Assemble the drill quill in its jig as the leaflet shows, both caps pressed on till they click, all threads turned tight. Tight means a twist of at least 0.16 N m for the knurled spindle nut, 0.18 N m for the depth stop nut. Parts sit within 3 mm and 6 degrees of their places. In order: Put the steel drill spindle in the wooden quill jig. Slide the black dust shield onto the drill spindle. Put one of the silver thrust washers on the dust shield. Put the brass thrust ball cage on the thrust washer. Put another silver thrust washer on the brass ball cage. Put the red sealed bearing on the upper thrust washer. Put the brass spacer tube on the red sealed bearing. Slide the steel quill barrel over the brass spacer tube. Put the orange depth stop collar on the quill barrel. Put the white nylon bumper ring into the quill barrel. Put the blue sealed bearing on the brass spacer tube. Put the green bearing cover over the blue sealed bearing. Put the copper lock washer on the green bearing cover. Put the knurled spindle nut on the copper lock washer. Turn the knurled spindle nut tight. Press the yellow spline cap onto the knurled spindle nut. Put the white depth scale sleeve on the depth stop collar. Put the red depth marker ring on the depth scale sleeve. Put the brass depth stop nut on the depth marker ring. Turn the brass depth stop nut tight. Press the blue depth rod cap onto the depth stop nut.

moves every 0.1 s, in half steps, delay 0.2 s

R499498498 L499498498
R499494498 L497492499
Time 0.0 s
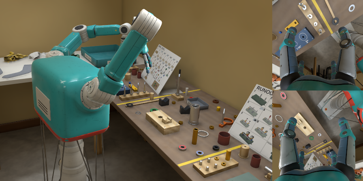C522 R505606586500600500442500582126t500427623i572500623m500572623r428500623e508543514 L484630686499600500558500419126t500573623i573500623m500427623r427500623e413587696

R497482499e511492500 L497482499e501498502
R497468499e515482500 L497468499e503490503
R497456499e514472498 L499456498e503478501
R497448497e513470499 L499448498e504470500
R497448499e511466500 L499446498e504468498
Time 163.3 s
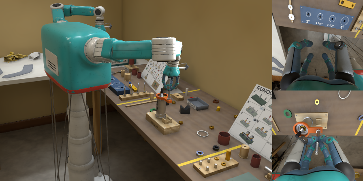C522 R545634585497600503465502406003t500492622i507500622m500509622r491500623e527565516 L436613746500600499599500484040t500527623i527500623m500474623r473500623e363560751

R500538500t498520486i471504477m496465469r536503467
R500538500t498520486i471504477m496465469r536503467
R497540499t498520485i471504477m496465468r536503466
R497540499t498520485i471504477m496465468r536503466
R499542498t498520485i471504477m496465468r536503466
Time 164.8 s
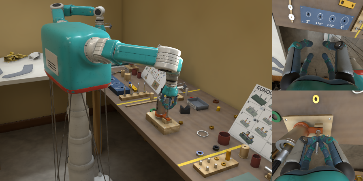C522 R545660585496600503465502406003t500492622i507500623m500509622r491500623e531576520 L436613746500600499599500484040t500527623i526500623m500474623r473500623e363560751

Rt499515490i477502484m498472478r530502477
Rt500505497i492501496m498489494r512501494
R499496498t500499500i501500500m500501500r499500500
Rt500498500i502500500m500502500r498500500
R500492500t500497499i503500499m500503499r497500499
R500476500t500497499i504500499m500503499r497500499
R498454501t500488500i513500500m500512500r488500499
R497426499t500480501i521500501m500520501r481500500
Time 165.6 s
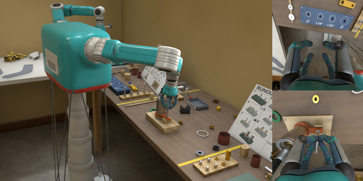C522 R545659585496600503465502406010t500489622i511500623m500512622r487500623e531576520 L436613746500600499599500484040t500527623i527500623m500474623r473500623e363560751

R499404498t500475501i526500501m500526501r475500500
R501392497499498498500t500481500i521500500r480500500
R505398498499496498500t500489500i513500500r488500500
R536450488499494498500
R572508479497492499500e509506511
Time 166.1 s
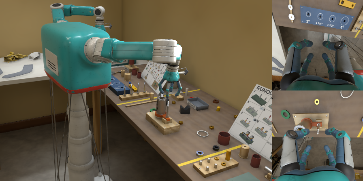C522 R545637585497600503466502406063t500461623i537500623m500538623r462500623e528567517 L436613746500600499599500484040t500527623i527500623m500474623r473500623e363560751

R591546473497490499500m500501500e517518519
R595554473499490498500m500501500
R593554472499490498500
R591556473498490496500
R589560474498490496500
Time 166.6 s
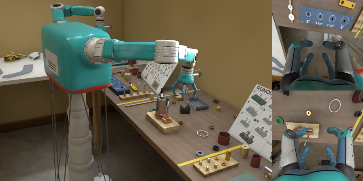C522 R566642579497600502474501404069t500459623i541500623m500541623r459500623e529568519 L436613746500600499599500484040t500527623i527500623m500474623r473500623e363560751

R585566476500492496500
R572578479500492496500
R556588482498492496500
R536590488
R519584494
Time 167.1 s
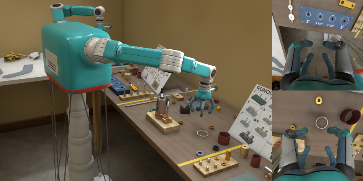C522 R588661573499600501482501402069t500459623i541500623m500541623r459500623e536580528 L436613746500600499599500484040t500527623i527500623m500474623r473500623e363560751

R505568498501500497500
R500548500
R500528500
R500512500
R498504501
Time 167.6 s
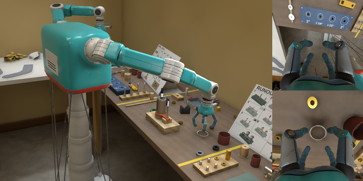C522 R592679572500600500484500401069t500459623i541500623m500541623r459500623e538593536 L436613746500600499599500484040t500527623i526500623m500474623r473500623e363560751

hold
hold
hold
R498514496
R498530495498500501500
